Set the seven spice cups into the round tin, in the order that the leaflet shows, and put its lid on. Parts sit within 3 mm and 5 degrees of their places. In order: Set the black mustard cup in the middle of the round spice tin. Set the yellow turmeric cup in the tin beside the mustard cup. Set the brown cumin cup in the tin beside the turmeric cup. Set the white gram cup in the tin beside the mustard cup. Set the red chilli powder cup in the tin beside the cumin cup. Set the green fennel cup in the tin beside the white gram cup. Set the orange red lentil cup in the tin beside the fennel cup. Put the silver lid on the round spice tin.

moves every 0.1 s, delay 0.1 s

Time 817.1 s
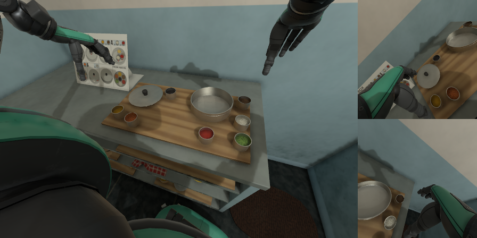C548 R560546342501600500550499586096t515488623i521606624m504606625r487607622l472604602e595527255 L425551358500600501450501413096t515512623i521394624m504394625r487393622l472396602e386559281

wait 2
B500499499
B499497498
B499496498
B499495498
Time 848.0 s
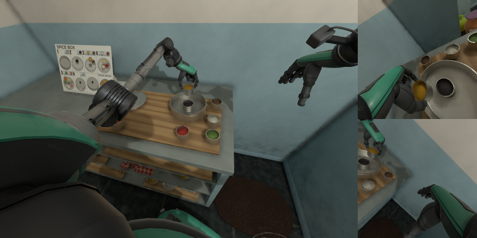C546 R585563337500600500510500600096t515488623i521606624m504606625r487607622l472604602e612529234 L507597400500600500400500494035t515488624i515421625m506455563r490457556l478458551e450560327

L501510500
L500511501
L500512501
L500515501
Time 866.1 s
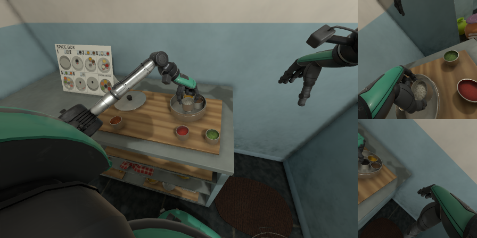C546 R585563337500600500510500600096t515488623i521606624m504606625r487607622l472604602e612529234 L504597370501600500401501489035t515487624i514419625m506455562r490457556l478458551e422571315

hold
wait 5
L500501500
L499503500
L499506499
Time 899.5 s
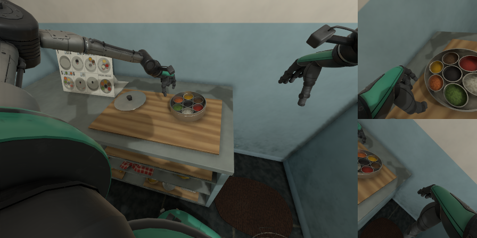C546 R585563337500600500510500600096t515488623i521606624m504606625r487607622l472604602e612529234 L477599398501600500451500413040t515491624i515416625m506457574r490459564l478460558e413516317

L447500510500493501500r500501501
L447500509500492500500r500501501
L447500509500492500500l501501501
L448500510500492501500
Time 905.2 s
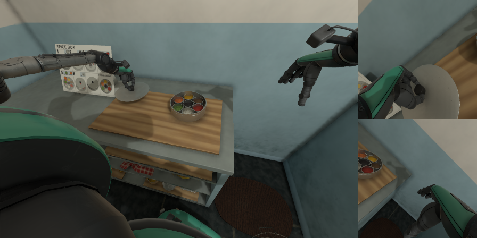C546 R585563337500600500510500600096t515488623i521606624m504606625r487607622l472604602e612529234 L431596407500600500472500404012t515472624i515434625m507456566r490460558l479460553e397527306

L553497490500506500500
L553499489499506500500m500499498r499499499l500499499
L553499489500506500500
L553499489500506499500
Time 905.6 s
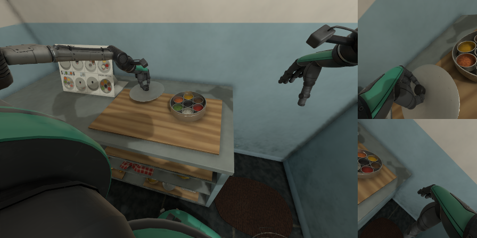C546 R585563337500600500510500600096t515488623i521606624m504606625r487607622l472604602e612529234 L457595402499600500463500407012t515472624i515434625m507456563r490459557l478458551e406518313

L553499489500506499500r500498499
L550499490500506500500
L545499491500506500500
L536498493500505499500
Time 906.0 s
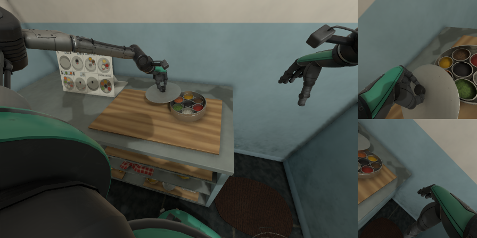C546 R585563337500600500510500600096t515488623i521606624m504606625r487607622l472604602e612529234 L476595398499600500455500411013t515472624i515434625m507455563r490457556l478458551e414513317

L524498495500504499500
L513499497500503500500
L505499499
hold
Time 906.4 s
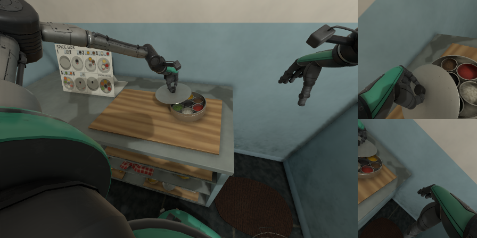C546 R585563337500600500510500600096t515488623i521606624m504606625r487607622l472604602e612529234 L489595396499600500449499414013t515472624i515434625m507455563r490457556l478458551e421511320

hold
hold
hold
hold
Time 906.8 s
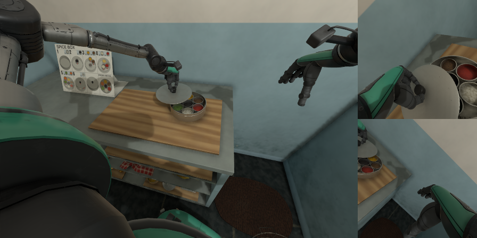C546 R585563337500600500510500600096t515488623i521606624m504606625r487607622l472604602e612529234 L488595396500600500449499414013t515472624i515434625m507455563r490457556l478458551e421511320

hold
L505498496
L511498493
L520499488
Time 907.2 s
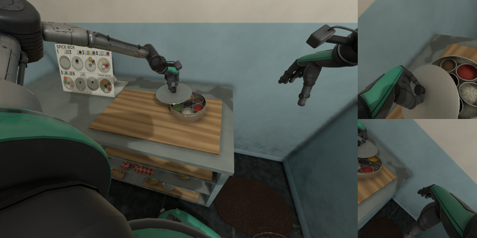C546 R585563337500600500510500600096t515488623i521606624m504606625r487607622l472604602e612529234 L490595395500600500449500414013t515472624i515434625m507455563r490457556l478458551e422510320

L527500484501500499500
L529501482
L527502483
L522505487
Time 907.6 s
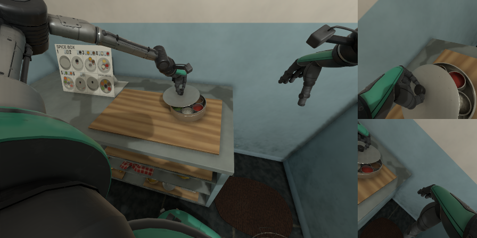C546 R585563337500600500510500600096t515488623i521606624m504606625r487607622l472604602e612529234 L500595389501600501449501414013t515472624i515434625m507455563r490457556l478458551e427507321

L516507490
L508507495t500489497
L502507498e507500502
L500506499
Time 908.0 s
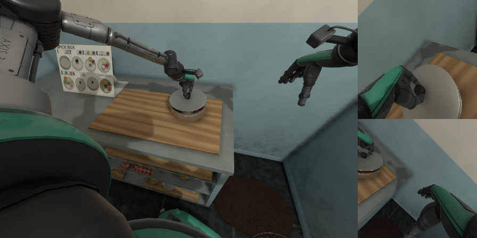C546 R585563337500600500510500600096t515488623i521606624m504606625r487607622l472604602e612529234 L507598385500600500449501414013t515472624i515434625m507455563r490457556l478458551e433507323

L500505499
L500506500
L500506500
hold
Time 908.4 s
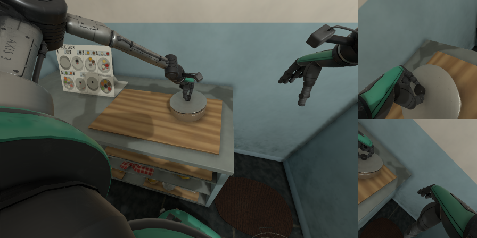C546 R585563337500600500510500600096t515488623i521606624m504606625r487607622l472604602e612529234 L507601385501600500449501414013t515472624i515434625m507455563r490457556l478458551e434507324

hold
L499499500
hold
hold
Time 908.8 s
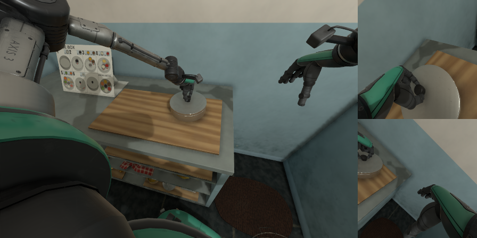C546 R585563337500600500510500600096t515488623i521606624m504606625r487607622l472604602e612529234 L507602385501600500449501414013t515472624i515434625m507455563r490457556l478458551e435508324

hold
Lt501494499i501506499
L500498499t499500500i500501500
L500497499t500501500i500499500
L500497500t500502500i500498500
L500494500t500502500i500498500
